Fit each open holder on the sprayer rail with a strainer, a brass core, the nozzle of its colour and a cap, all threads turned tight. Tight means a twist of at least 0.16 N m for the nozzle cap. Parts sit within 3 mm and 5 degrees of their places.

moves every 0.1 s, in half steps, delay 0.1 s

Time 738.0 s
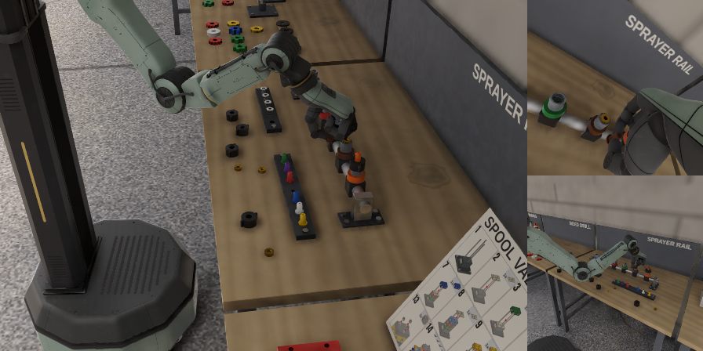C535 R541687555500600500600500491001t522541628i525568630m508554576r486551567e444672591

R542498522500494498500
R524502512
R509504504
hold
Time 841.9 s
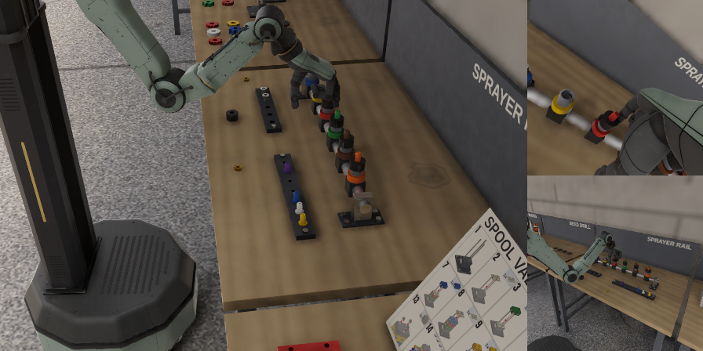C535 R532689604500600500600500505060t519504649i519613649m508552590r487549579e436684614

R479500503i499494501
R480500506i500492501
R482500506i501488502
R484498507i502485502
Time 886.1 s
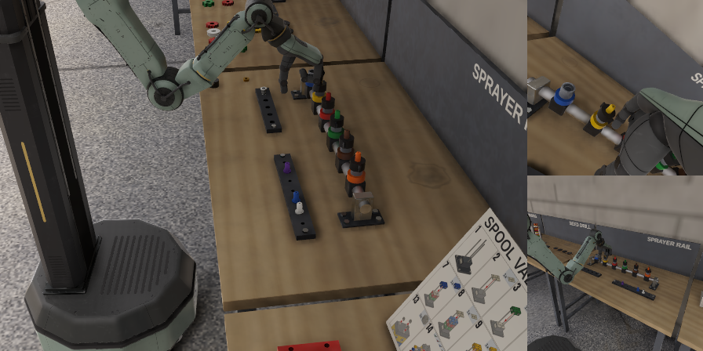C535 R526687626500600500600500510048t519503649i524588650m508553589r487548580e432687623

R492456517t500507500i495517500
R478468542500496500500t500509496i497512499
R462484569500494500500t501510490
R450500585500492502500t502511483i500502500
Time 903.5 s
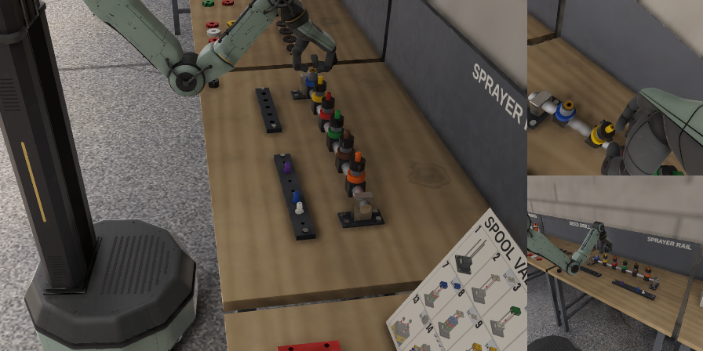C535 R532680629488599498599512511011t522535629i523578630m508552589r487548580e446678624

R483504396501508496500
R485506396499508496500
R482508398498508498500
R482510398498508498500
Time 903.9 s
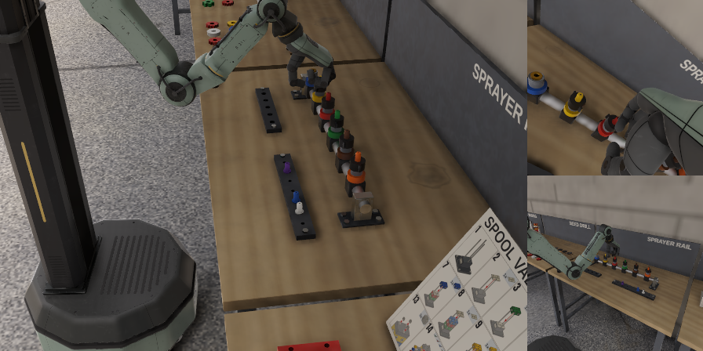C535 R528681606490600500599510505011t522535629i523578630m508552589r487548580e442679614

R484514398499506496500
R484516398499506496500
R482518398499508496500
R482520398499508496500
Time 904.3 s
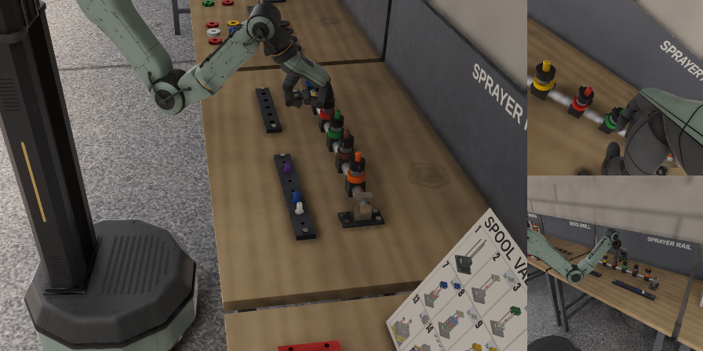C535 R525684584493600500600507500011t522535629i523578630m508552589r487548580e438680604

R484522400499508496500
R484524400499508496500
R483530402499506496500
R485534402499506496500
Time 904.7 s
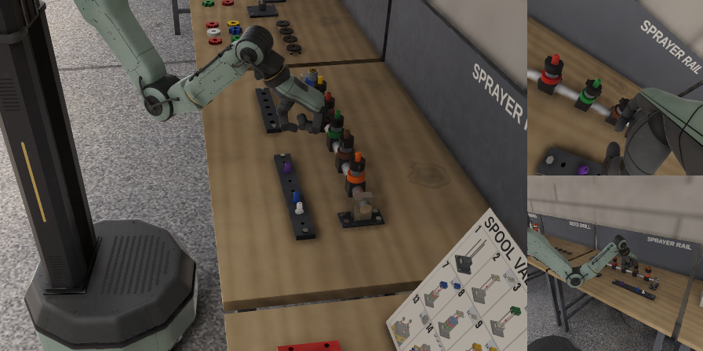C535 R522689561496600500600504494011t522535629i523578630m508552589r487548580e434680595

R485540404499508496500
R485548411499508496500
R488556427
R490556446498504498500
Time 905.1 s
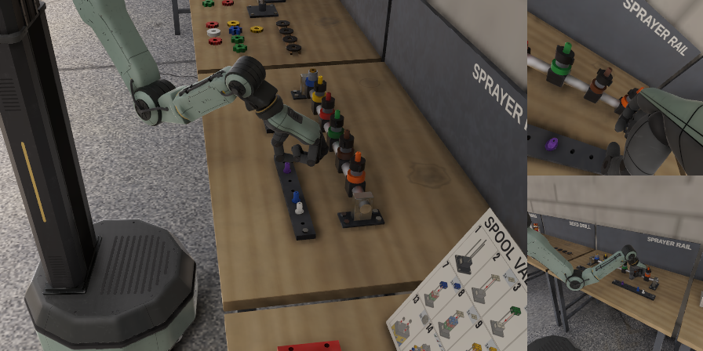C535 R519696542499600501599502489011t522535629i523578630m508552589r487548580e430679587

R495546470
R498530489
R500514498
R500506502
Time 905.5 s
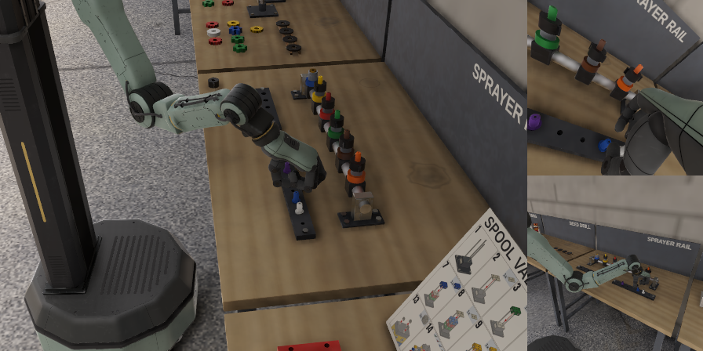C535 R517708532500600501599500487011t522535629i523578630m508552589r487548580e428679586

hold
hold
R500510500
R500524500t500501500i500499500
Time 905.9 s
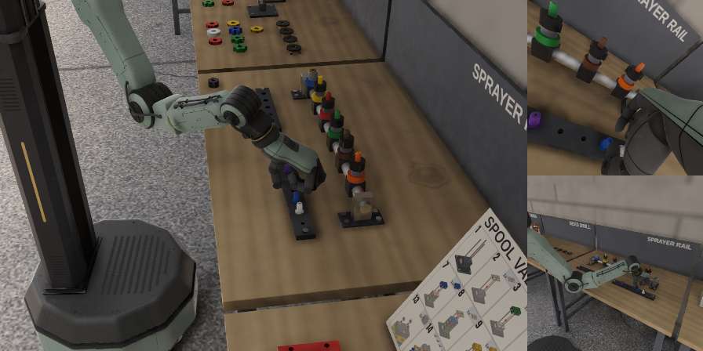C535 R517709532500600500599500487011t522535629i523578630m508552589r487548580e427680586

R500530500t500504500i501495500
R500528500
R500520500i501495500
R500514502t500502500i500495500
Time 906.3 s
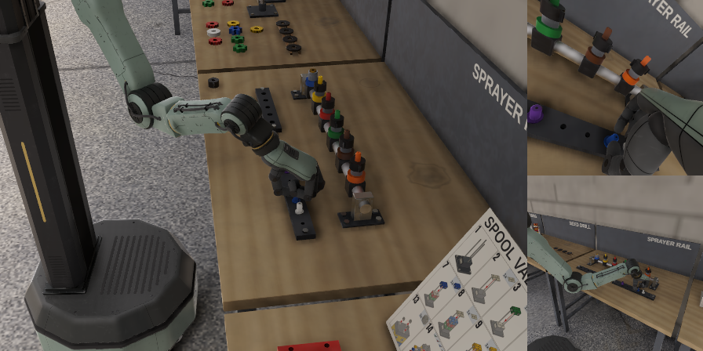C535 R517714532500600501599500487006t522538629i524574630m508552589r487548580e426681587

Ri500495500
Rt499502500i500495500
R500500500t500499500i500499500
Rt500501499i500499499r500500499
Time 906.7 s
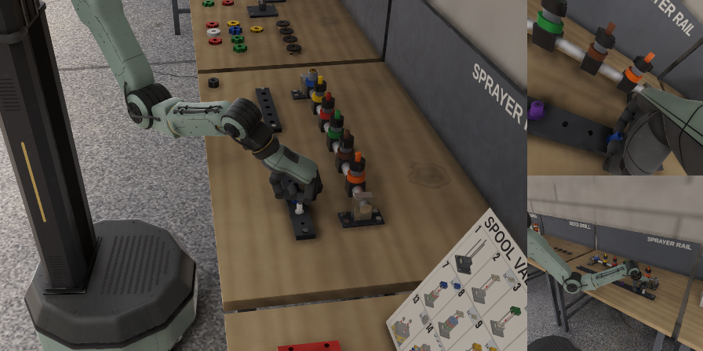C535 R517716532500600500599500487002t522540629i524569631m508552589r487548580e426681587

Rt501504498i501497498m500500497r500500497
Rt501505497i501496497m500500496r500500496
hold
Rt501505498i501494498m500500496r500500496
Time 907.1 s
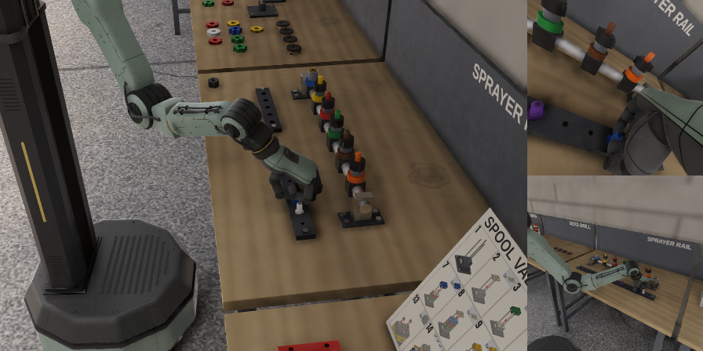C535 R517716532500600500599500487001t522540628i525568630m508552588r487548578e426681587

R500498500m500500496
R500486500m500500496r500500497
R499472504m500500496r500501497
R502450519m500500496r500501497
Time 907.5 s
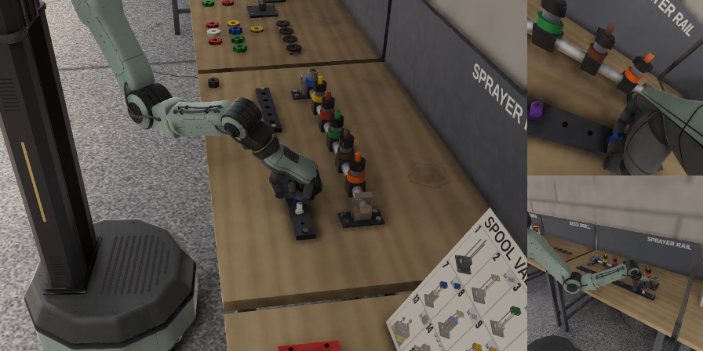C535 R518715532500600500599500487000t523541628i525568630m508552582r487548573e426681587

R505434540500498500500
R511432562500496500500m500501497r500501497
R514438581500494500500
R516448592500492500500
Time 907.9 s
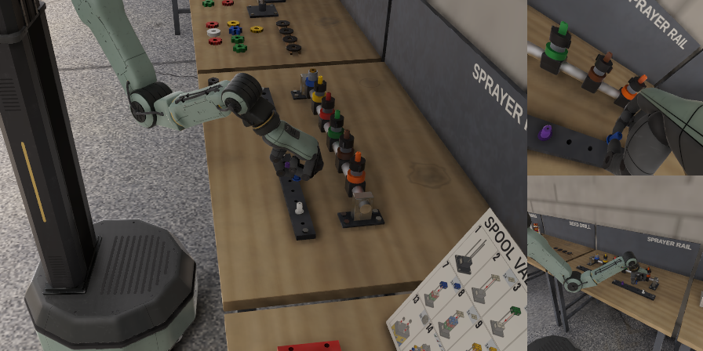C535 R518702540501600500599499488000t523541628i525568630m508552578r487549570e428681589

R515458596502492502500m500501499r500502499
R514464600502492502500
R516468602502494500500
R516474602502494500500
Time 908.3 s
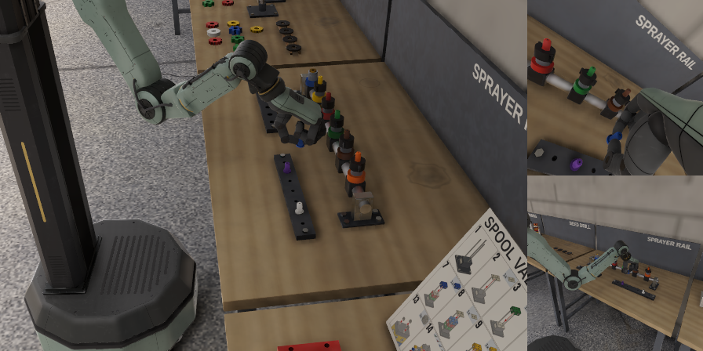C535 R521693558500600500600500493001t523541628i525568630m508554576r487551568e430683597

R518476602502492500500
R518478602500492500500
R516482602500492500500
R515484604502492500500
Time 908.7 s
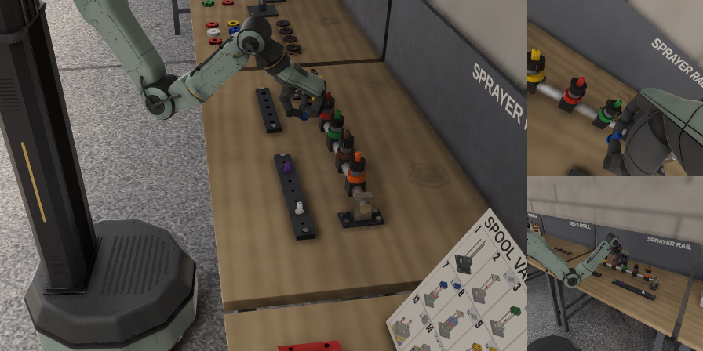C535 R525687583500600499600500499001t523541628i525568630m508554576r487552568e433684605

R515484604502492500500
R516486602502494500500
R517488604502494500500
R517490604500492500500
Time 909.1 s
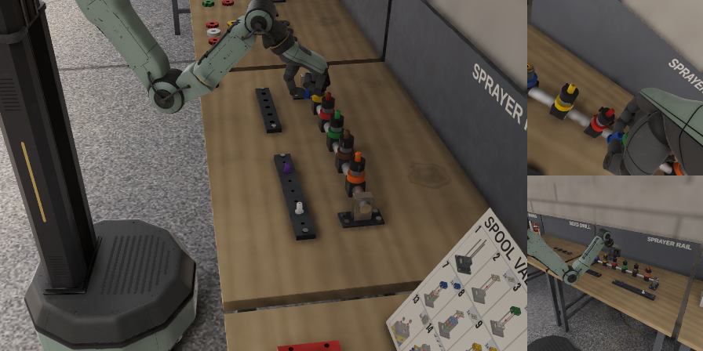C535 R528684606500600500600500504001t523541628i525568630m508554576r487552568e436684615

R515492604500492500500
R515496604502492500500
R518500602502492500500
R518502602500494498500
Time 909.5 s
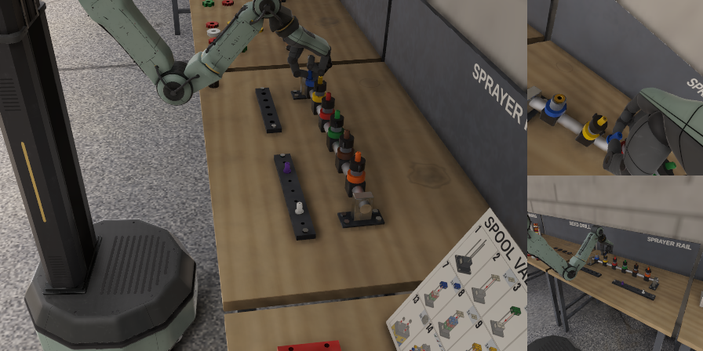C535 R531682629500600500600500510001t523541628i525568630m508554576r487552568e439683624

R516504602500494498500
R512510593500494500500
R511516578500494500500
R507520551
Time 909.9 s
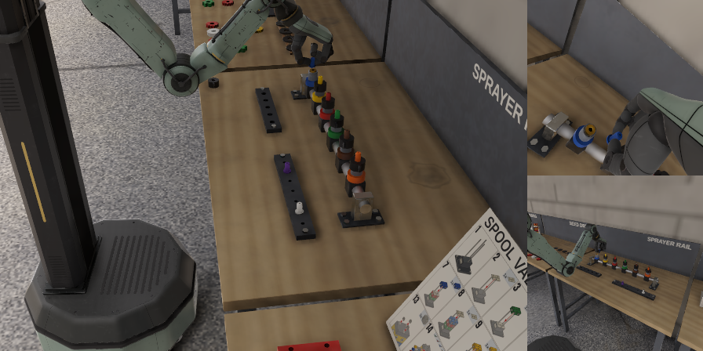C535 R534683651500600499599500514001t523541628i525568630m508554576r487552568e441681634

R504518526502498498500
R500510508
R500504500
hold
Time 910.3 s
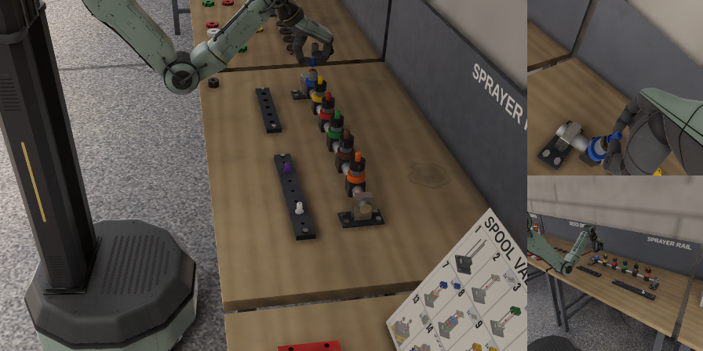C535 R535687659500600500599500516001t523541628i525568630m508554576r487552568e440682637

hold
R502504500501500494500
R502508500500500490500
R500508500500500492500
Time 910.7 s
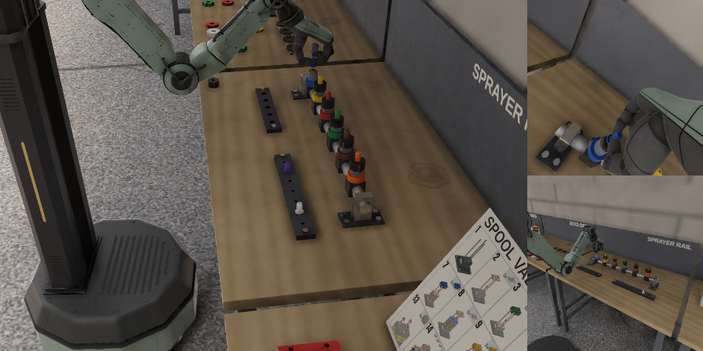C535 R536687659502600501599498516001t523541628i525568630m508554576r487552568e439682637

R498508500
R500510500
R500510498
R500506500
